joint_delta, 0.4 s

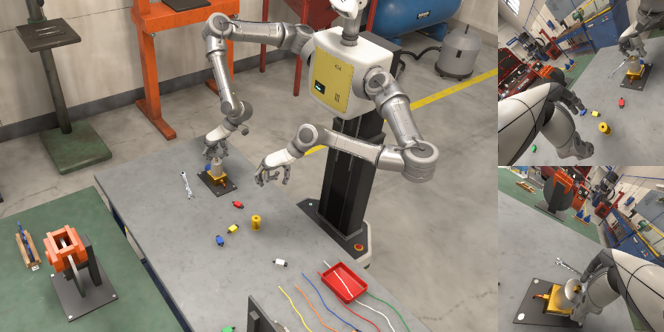R joints 101 39 -114 104 -123 63 -61, 602 -111 122, -1 1 -100, 95 -32 -1, 15, tips 16 29 122, 17 73 124, 7 47 80, -11 44 71. L joints 52 74 -56 133 56 -60 47, 571 225 234, 0 0 -100, -87 50 0, 65, tips 12 -10 134, 26 -91 135, 6 -91 135, -11 -43 72. Torso joints 783. Base. Camera 1363 1169 1299, -46 -63 -63, -82 57 3

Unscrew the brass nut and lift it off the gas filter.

R455409558322722736754499t500500500i500500500m500500500r500500500 Lt500500500i500500500m500500500r500499499 B500500500
